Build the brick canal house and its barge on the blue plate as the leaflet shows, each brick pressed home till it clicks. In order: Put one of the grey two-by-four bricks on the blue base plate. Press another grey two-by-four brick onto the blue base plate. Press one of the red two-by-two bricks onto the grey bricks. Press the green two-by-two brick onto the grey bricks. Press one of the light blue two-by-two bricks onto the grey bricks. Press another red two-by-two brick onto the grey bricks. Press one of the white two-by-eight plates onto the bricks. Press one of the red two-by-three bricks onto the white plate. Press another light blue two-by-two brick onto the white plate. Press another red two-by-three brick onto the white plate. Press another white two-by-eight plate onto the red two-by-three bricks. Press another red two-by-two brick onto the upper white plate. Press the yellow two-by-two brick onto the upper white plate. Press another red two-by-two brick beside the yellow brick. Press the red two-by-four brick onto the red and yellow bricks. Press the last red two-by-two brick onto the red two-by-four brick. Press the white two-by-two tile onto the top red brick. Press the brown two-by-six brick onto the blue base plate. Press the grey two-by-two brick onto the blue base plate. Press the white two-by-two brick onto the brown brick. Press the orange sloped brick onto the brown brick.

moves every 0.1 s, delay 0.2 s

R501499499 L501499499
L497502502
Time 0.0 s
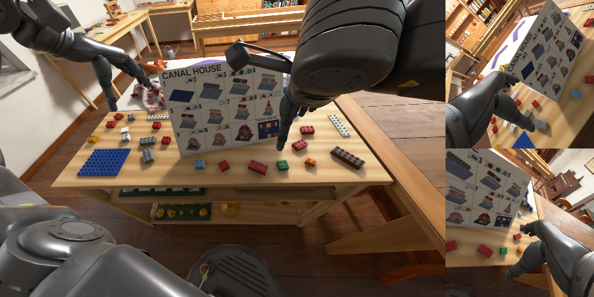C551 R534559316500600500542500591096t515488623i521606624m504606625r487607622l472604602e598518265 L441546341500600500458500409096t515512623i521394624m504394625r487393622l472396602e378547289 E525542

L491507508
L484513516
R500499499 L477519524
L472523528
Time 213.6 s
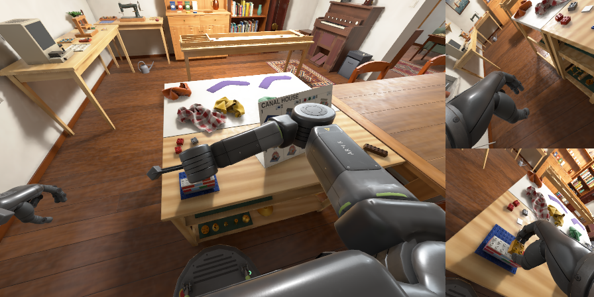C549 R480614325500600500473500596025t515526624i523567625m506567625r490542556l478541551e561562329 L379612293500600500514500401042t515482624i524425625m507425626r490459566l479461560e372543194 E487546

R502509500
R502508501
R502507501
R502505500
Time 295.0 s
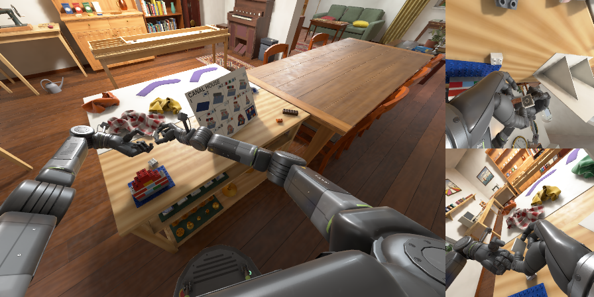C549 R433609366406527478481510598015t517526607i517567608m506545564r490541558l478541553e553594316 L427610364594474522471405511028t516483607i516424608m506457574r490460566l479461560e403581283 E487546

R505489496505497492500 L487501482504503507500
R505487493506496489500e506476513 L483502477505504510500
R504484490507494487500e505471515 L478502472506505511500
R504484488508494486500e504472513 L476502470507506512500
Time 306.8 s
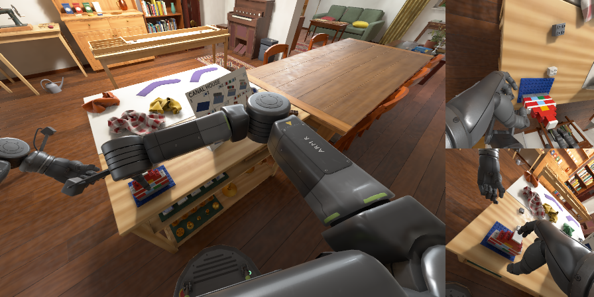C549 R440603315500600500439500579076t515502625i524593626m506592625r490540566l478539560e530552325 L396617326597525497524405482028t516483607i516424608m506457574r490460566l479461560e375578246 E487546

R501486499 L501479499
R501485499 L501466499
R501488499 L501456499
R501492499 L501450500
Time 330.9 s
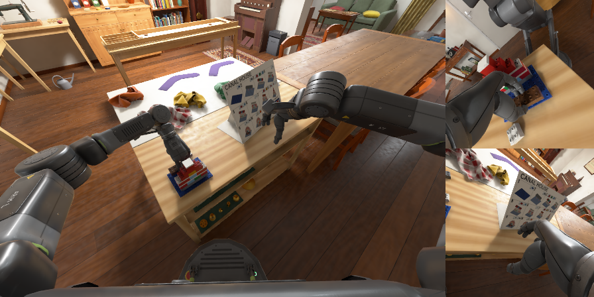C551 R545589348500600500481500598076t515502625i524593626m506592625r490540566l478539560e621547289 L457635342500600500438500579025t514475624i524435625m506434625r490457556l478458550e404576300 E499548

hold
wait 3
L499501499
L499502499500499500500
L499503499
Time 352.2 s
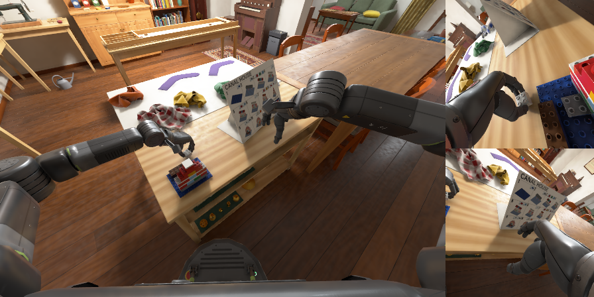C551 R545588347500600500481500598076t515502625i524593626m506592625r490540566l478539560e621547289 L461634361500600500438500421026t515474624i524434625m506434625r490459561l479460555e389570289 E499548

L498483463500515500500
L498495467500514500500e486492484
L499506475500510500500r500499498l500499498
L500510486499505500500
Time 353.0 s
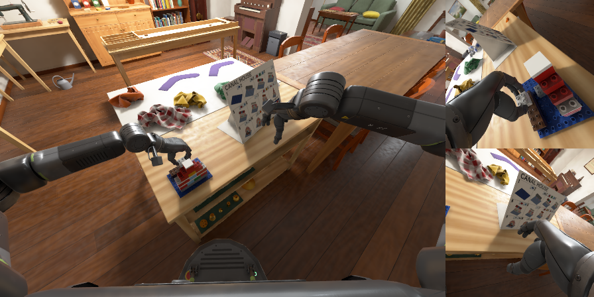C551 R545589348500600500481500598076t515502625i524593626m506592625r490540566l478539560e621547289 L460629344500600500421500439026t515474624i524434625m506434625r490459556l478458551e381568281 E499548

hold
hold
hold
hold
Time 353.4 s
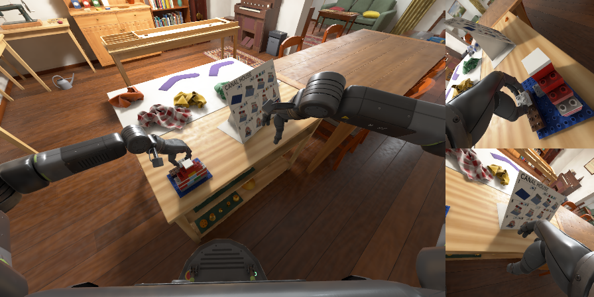C551 R545589348500600500481500598076t515502625i524593626m506592625r490540566l478539560e621547289 L460630344500600500421500439026t515474624i524434625m506434625r490457556l478458550e381568281 E499548

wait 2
L500500498
L499502498
L499502498501501499500
L500502499
L500502499500500500500
L500504499
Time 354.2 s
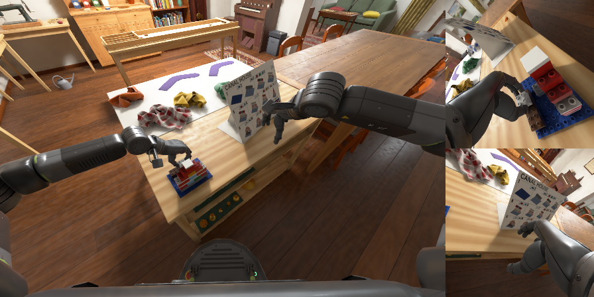C551 R545589348500600500481500598076t515502625i524593626m506592625r490540566l478539560e621547289 L459631344501600501420501440026t515474624i524434625m506434625r490457556l478458550e381568281 E499548

L500507499
L500509498t503465486m500517493
L500511498
L500511499
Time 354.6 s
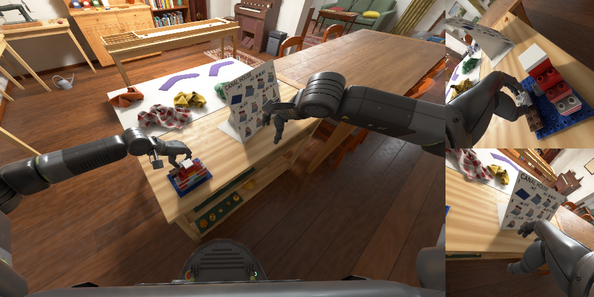C551 R545589348500600500481500598076t515502625i524593626m506592625r490540566l478539560e621547289 L459633344500600501420501440025t515475624i524434625m506435625r490457556l478458550e382569281 E499548

L500511498
hold
hold
L500506499t502481495i499509498m500508497
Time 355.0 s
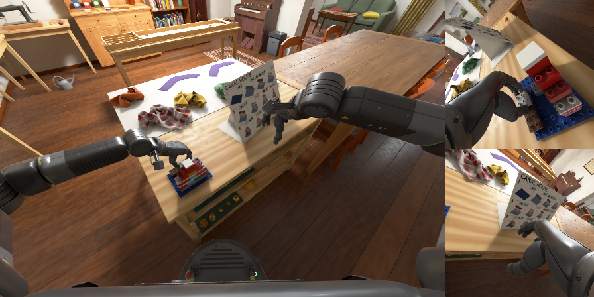C551 R545589348500600500481500598076t515502625i524593626m506592625r490540566l478539560e621547290 L460633345500600501420501440025t515475624i524435625m506435624r490457556l478458550e382570282 E499548

L500501499t500499500i500500501m500501500
L500500499t500501500i500499500m500499500
L500499499t500501500i500499500m500499500
L500492499t500501500i500498500m500498500
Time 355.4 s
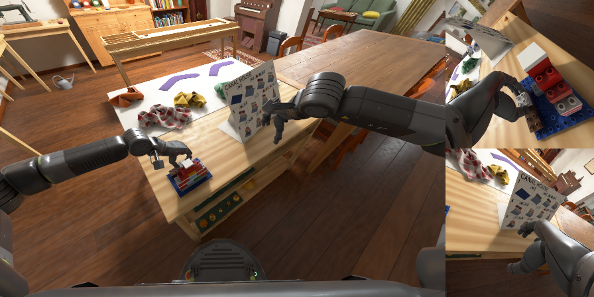C551 R545589348500600500481500598076t515502625i524593626m506592625r490540566l478539560e621547289 L460633344500600500420500440029t515478625i524434626m506434625r490457556l478458550e382569281 E499548

L500483499t500502500i500497500m500497500
L500471499t500506500i500493500m500492500r500501504l500502503
L500464498t500504500l500501503
L500462499t500501500r500502507l501502506
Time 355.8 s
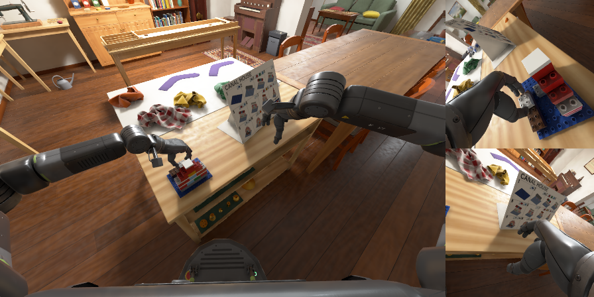C551 R545589348500600500481500598076t515502625i524593626m506592625r490540566l478539560e621547289 L460625344500600500420500440039t515482625i524428626m507428625r490458558l478459552e381567281 E499548

L500466499l501501503e497485501
L500474499r500499503l500500502e498487501
L500481499r500500502l500500502
L500490499r500500502
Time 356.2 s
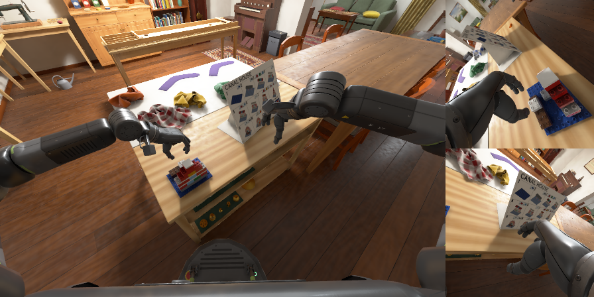C551 R545589348500600500481500598076t515502625i524593626m506592625r490540566l478539560e621547289 L459613344500600500420500440041t515482624i524426626m507425625r490459563l479460556e380561281 E499548

Lr500501502
Ll500500502
Lr500501501
hold
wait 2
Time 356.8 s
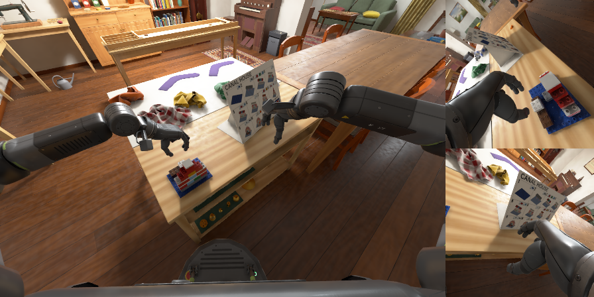C551 R545589348500600500481500598076t515502625i524593626m506592625r490540566l478539560e621547289 L459611344500600500420500440041t515482624i524426626m507425625r490460566l478460559e380560281 E499548

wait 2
B500499501
B502495502
L501499499 B504489505
B506483508
B507477511
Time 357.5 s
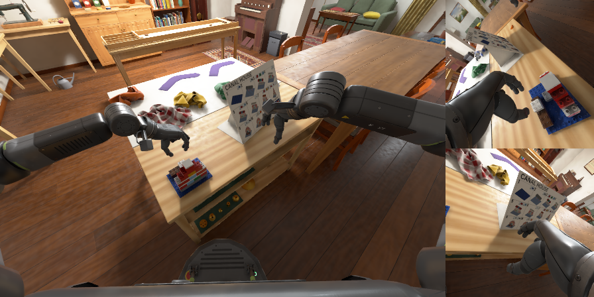C551 R546588348500600500482500598076t515502625i524593626m506592625r490540566l478539560e622547289 L460611344501600500420501440041t515482624i524426626m507425625r490460566l478460559e381560281 E499548

B509472514
B511467516
B513462518
B515458521
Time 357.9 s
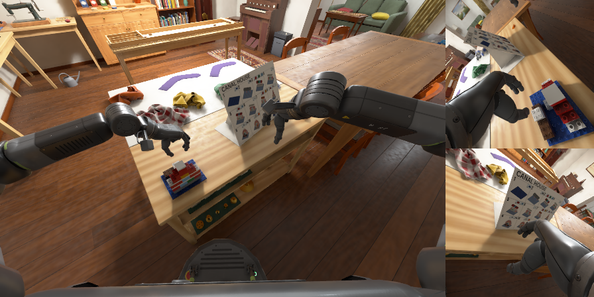C551 R546589348500600500482500598076t515502625i524593626m506592625r490540566l478539560e622547289 L460611344500600500420500440041t515482624i524426626m507425625r490460566l478460559e380560281 E499548

B517453524
B518449525
B519445526
B521443528
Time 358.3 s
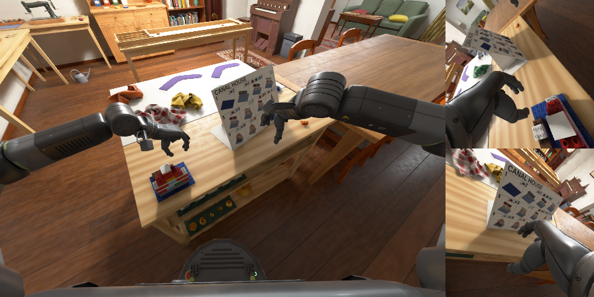C551 R546589348500600500481500598076t515502625i524593626m506592625r490540566l478539560e622547289 L460611344500600500420500440041t515482624i524426626m507425625r490460566l478460559e380560281 E499548

B522440530
B523437531
B523435532
B524434533
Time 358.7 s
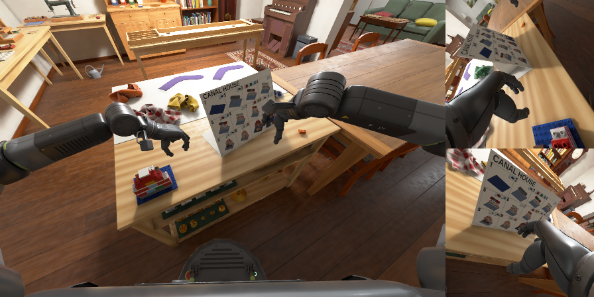C551 R545589348500600500481500598076t515502625i524593626m506592625r490540566l478539560e622547289 L460611344500600500420500440041t515482624i524426626m507425625r490460566l478460559e380560281 E499548

B524433533
B525431533
B525431534
B525432534
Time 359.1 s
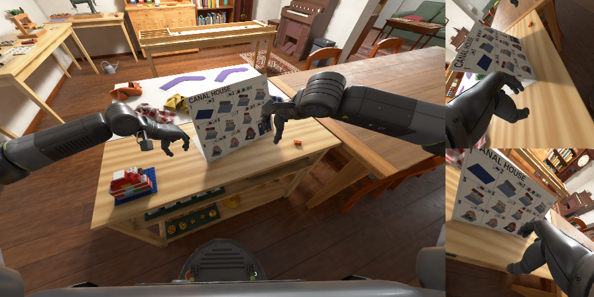C551 R545589348500600500481500598076t515502625i524593626m506592625r490540566l478539560e621547289 L460611344500600500420500440041t515482624i524426626m507425625r490460566l478460559e380560281 E499548

B524433533
B524434532
B523435532
B522438530
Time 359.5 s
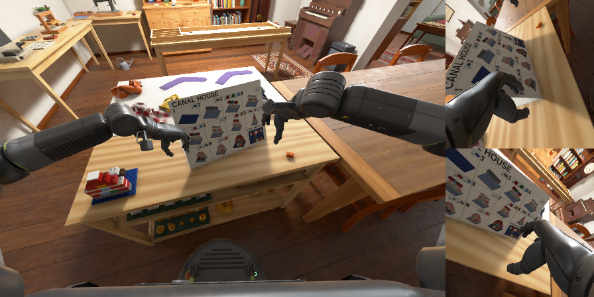C551 R545589348500600500481500598076t515502625i524593626m506592625r490540566l478539560e618547286 L460611344500600500420500440041t515482624i524426626m507425625r490460566l478460559e377560281 E499548

B521441529
B520444528
B519447526
B518450525
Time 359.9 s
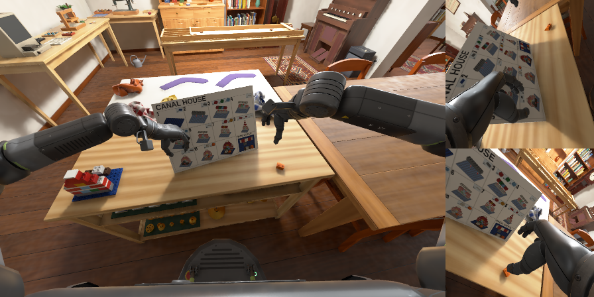C551 R545589348500600500481500598076t515502625i524593626m506592625r490540566l478539560e621547289 L459611344500600500420500440041t515482624i524426626m507425625r490460566l478460559e379560281 E499548

B516454523
B514459520
B513463517
B511469515
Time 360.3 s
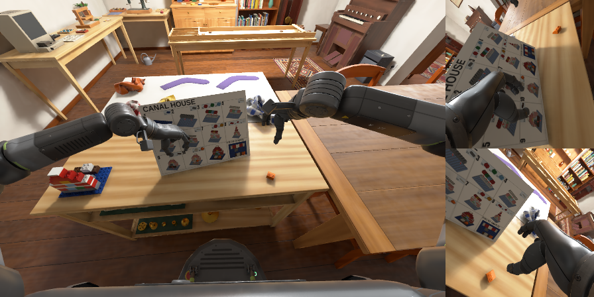C551 R545589348500600500481500598076t515502625i524593626m506592625r490540566l478539560e621547289 L459611344500600500420500440041t515482624i524426626m507425625r490460566l478460559e379560281 E499548

B509475513
B507480510
B505485507
B502491504
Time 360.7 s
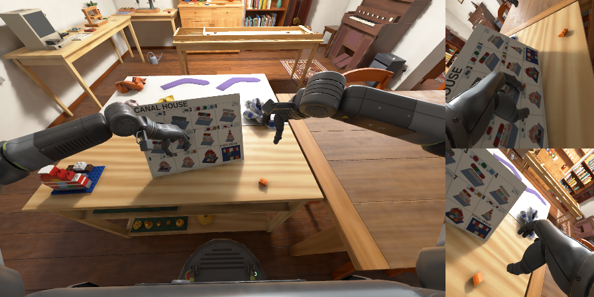C551 R545589348500600500481500598076t515502625i524593626m506592625r490540566l478539560e621547289 L459611344500600500420500440041t515482624i524426626m507425625r490460566l478460559e379560280 E499548

hold
hold
hold
hold
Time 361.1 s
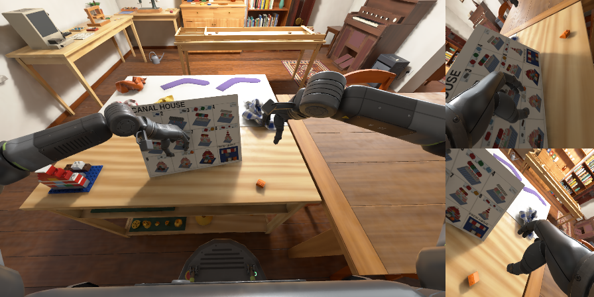C551 R545589348500600500481500598076t515502625i524593626m506592625r490540566l478539560e621547289 L459611344500600500420500440041t515482624i524426626m507425625r490460566l478460559e379560281 E499548

hold
hold
hold
hold
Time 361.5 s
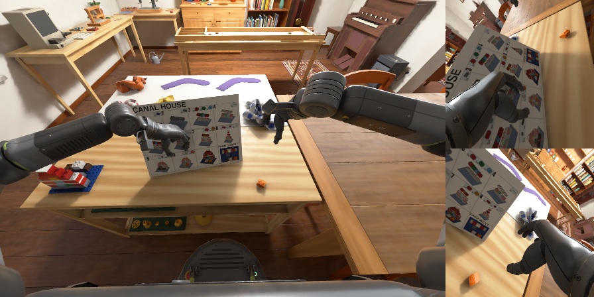C551 R545589348500600500481500598076t515502625i524593626m506592625r490540566l478539560e621547289 L460611344500600500420500440041t515482624i524426626m507425625r490460566l478460559e380560281 E499548

hold
R507499497 L508500497500503500500t500505500i500494500m500495501
R515499494 L518502495500508500500t500506500i500493500m500494501
R526499490 L530504492500513500500m500495500
R532499487 L538504491500516500500
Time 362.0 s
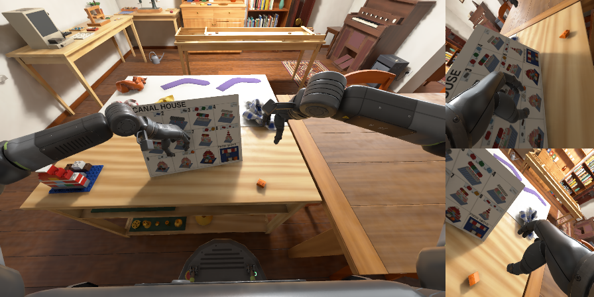C551 R547589347500600500482500598076t515502625i524593626m506592625r490540566l478539560e624547286 L462611343500600500418500442046t515484625i524423626m507422626r490460566l478460559e382561283 E499548

R532499487 L542505489500517500500
R529499489 L543505489500518500500
R521498492500499500500 L542506490500518500500e527505525
R514498493 L542506489500519500500
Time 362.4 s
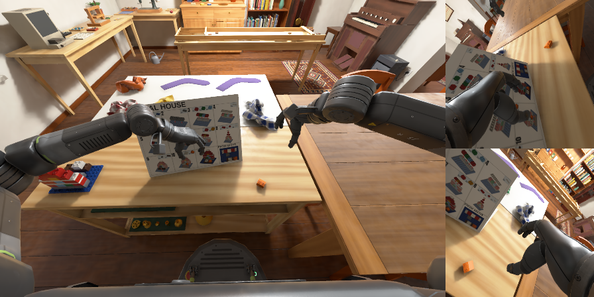C551 R559589343500600500482500598076t515502625i524593626m506592625r490540566l478539560e631548274 L477614340500600500407500463053t515487624i524419626m507419625r490460566l478460559e390565293 E499548

R507499496 L542505490501518500500
L542505490501518499500
L542505489500518500500
L541506489500518500500
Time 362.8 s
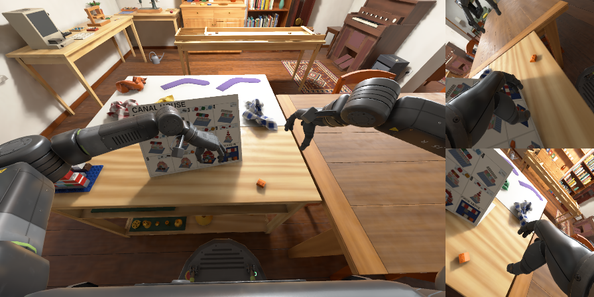C551 R565589340500600500481500598076t515502625i524593626m506592625r490540566l478539560e633548269 L496616336500600500401500489053t515487624i524419626m507419625r490460566l478460559e404567303 E499548

L542506489500518500500e541505518
R499498499 L542505489500518499500e543504516
L541504489500518499500
L541506489500518500500
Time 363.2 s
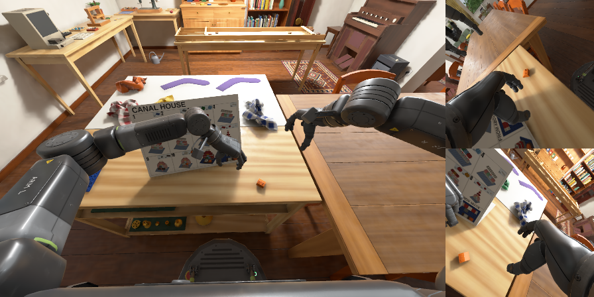C551 R565589340500600500481500598076t515502625i524593626m506592625r490540566l478539560e633548269 L514619331500600500401500516053t515487624i524419626m507419625r490460566l478460559e421570310 E499548

L542508489501518500500
L541509490501518500500
L537514490500516499500
L529518492500513499500
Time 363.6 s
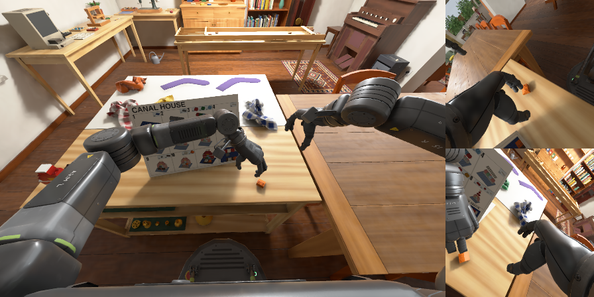C551 R565589340500600500481500598076t515502625i524593626m506592625r490540566l478539560e633548269 L532623327500600500409500542053t515487624i524419626m507419625r490460566l478460559e442573313 E499548

L516517495500508500500
L506513498
L500509499
L499504499
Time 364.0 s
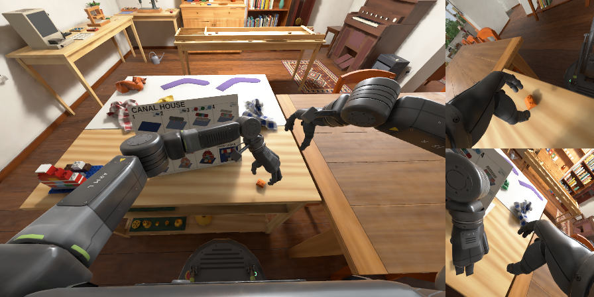C551 R564589340500600500481500598076t515502625i524593626m506592625r490540566l478539560e632548270 L542631324499600499417500556053t515487624i524419626m507419625r490460566l478460559e453577312 E499548

hold
hold
hold
hold
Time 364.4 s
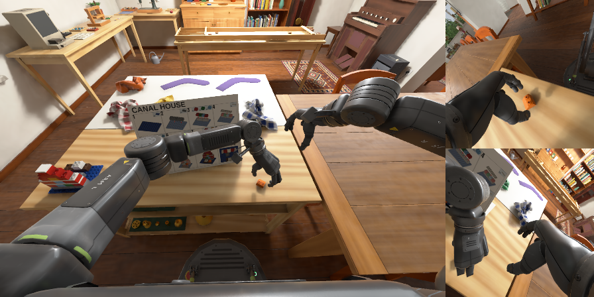C551 R565589340500600500481500598076t515502625i524593626m506592625r490540566l478539560e632548270 L543632324500600500417500556053t515487624i524419626m507419625r490460566l478460559e454578311 E499548

hold
L498499500e499496501
hold
L498498499
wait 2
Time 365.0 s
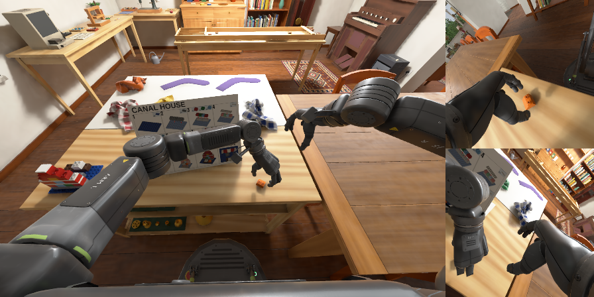C551 R565589340500600500481500598076t515502625i524593626m506592625r490540566l478539560e633548270 L542632325500600500417500556053t515487624i524419626m507419625r490460566l478460559e453577312 E499548

L500507499501499500500t500496500i500503500m500503500
L500514499501498499500t500493500i500505500m500505500
L500517499500498499500i500505500m500505500
L500514499t500495500i500506500m500505500
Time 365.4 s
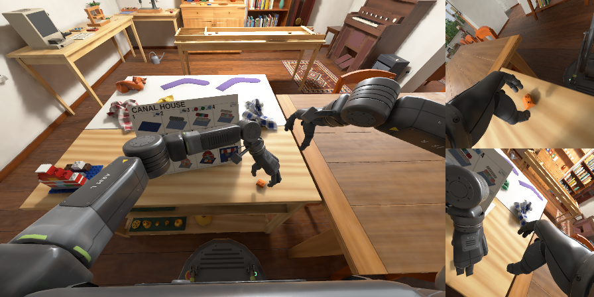C551 R565589340500600500481500598076t515502625i524593626m506592625r490540566l478539560e633548270 L543634324500600500417500555050t515485624i524421626m507420625r490460566l478460559e453579311 E499548

L500510499t500496500i500506500m500505500
L499505499t500496500i500506500m500505500
L499502499t500496500i500506500m500505500
Lt500496500i500506500m500505500
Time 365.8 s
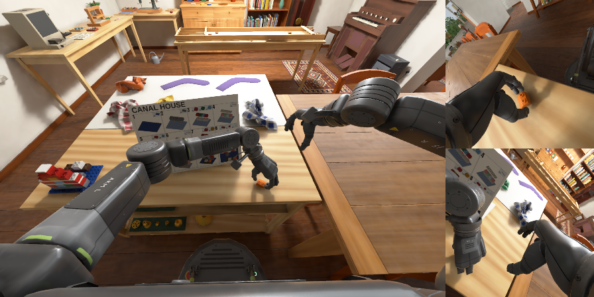C551 R565589340500600500481500598076t515502625i524593626m506592625r490540566l478539560e632548270 L543640324500600500416500554035t515478625i524429626m507428625r490460566l478460559e454581310 E499548

Lt500495500i500506500m500505500
Lt500500499i500501500m500505500
Lt501492498i499505498m500503499
Lt502478494i498511497m499508497r500500498l501500498
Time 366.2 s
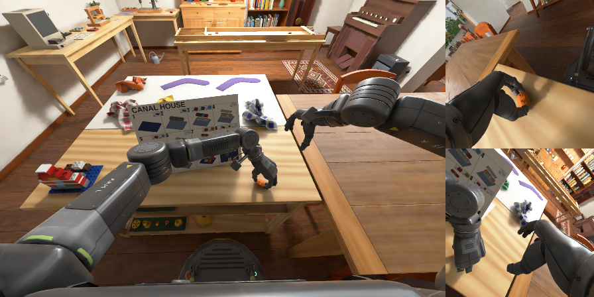C551 R565589340500600500481500598076t515502625i524593626m506592625r490540566l478539560e633548270 L543640324500600500416500554029t515476625i524433626m507432626r490460566l478460559e454582310 E499548

Lt504465488i497517495m499513494r500500497
Lt504463486i497519494m499516493r500500497l501500497
L499497499t504464485i497521492m499517492r500500497
L499487499r500500497l500500498
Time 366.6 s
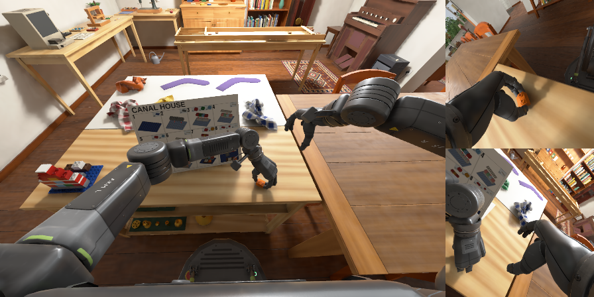C551 R565589340500600500481500598076t515502625i524593626m506592625r490540566l478539560e633548270 L543640324500600500416500554026t515474624i523434626m506433625r490460563l479460557e454582310 E499548

L498475499r500500497l500500498
L493460500500498500500i498521493r500500497l500500498e489479509
L486452500500496500500e480474510
L473454501500492500500t503464485r500499497l500499498
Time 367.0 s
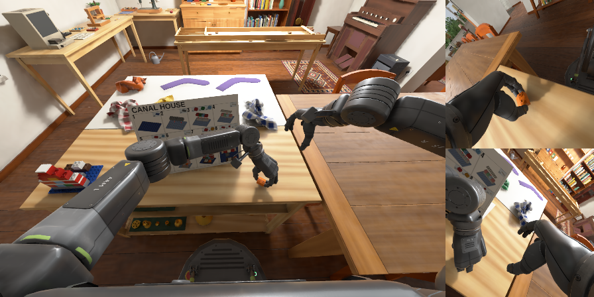C551 R564589340500600500481500598076t515502625i524593626m506592625r490540566l478539560e632548270 L542631324500600500415500553025t515474624i523434626m505434625r490460560l479460554e451577312 E499548

L459463502500488500500
L449475504500485500500
L445484504499484500500m500517493r499499499l500499498e442490491
R499499499 L444490504499483500500e442491485
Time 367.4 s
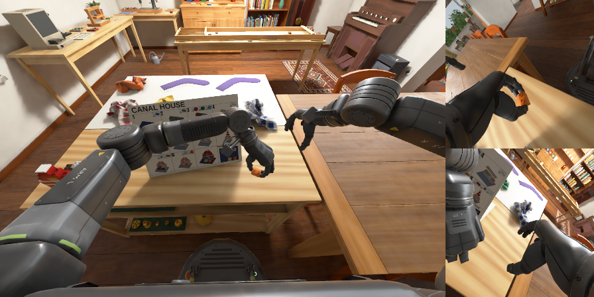C551 R564589340500600500481500598076t515502625i524593626m506592625r490540566l478539560e632548270 L529616326500600501409500542025t515474624i523434626m505434625r490459557l479459553e432569313 E499548

L444494504500483500500e444493480
L443495503500483500500r500498499
L443495502499484500500
L443494502499483500500
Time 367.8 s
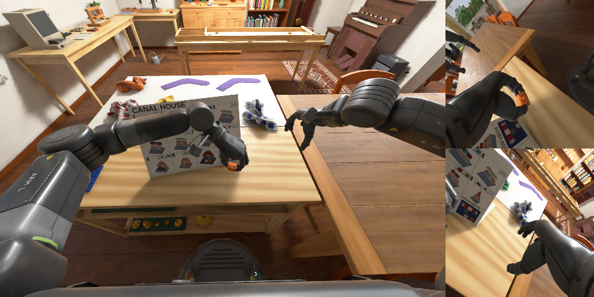C551 R565589341500600500481500598076t515502625i524593626m506592625r490540566l478539560e633548269 L503612328501600501401501515025t514474624i523434626m506433625r490458556l478458551e407566305 E499548

L444495503500483501500
L443497503500483501500e459490464
L443498502500484500500e462491461
L444499502500484500500e466493459
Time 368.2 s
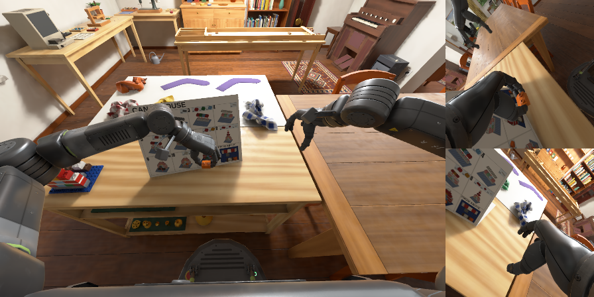C551 R565589341500600500481500598076t515502625i524593626m506592625r490540566l478539560e633549269 L482611329500600501400500492025t514474624i523434626m506433625r490457556l478458551e388564290 E499548

L443499502500483500500e470492458
L444499503500483500500e474491458
L443500503499483500500e478490459
L444499503500483500500
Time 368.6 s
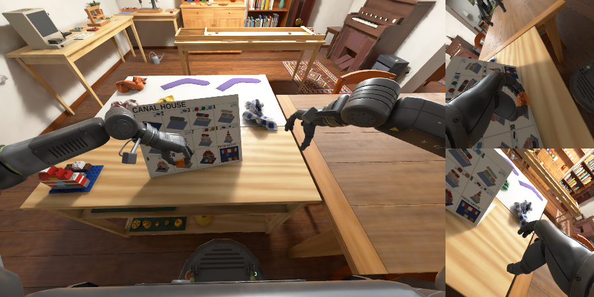C551 R565589341500600500481500598076t515502625i524593626m506592625r490540566l478539560e633548270 L455610331501600501406501465025t514474624i523434626m506433625r490457556l478458551e374560272 E499548

L443500503500483501500
L444500503500484501500
L444499504500483500500
L444499505500483500500
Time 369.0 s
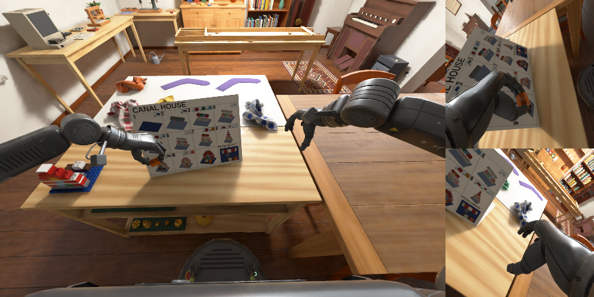C551 R565589341500600500481500598076t515502625i524593626m506592625r490540566l478539560e633548270 L431610333500600501418500443025t514474624i523434626m506433625r490457556l478458551e368556256 E499548

L444500505500483500500
L444499506500483500500
L445499507500483500500
L444499507500483501500
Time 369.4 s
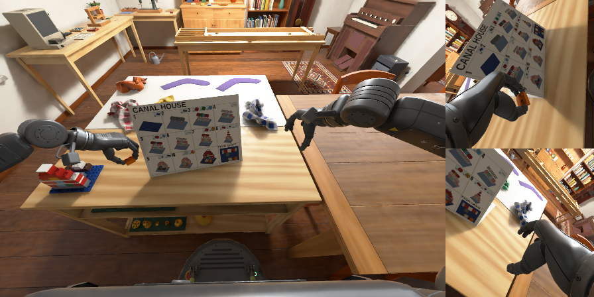C551 R565589341500600500481500598076t515502625i524593626m506592625r490540566l478539560e633548270 L410610335501600501432501426025t514474624i523434626m506433625r490457556l478458551e365553245 E499548

L443500507500483501500
L445500507500483500500
L444499507500483500500
L445499507500484501500
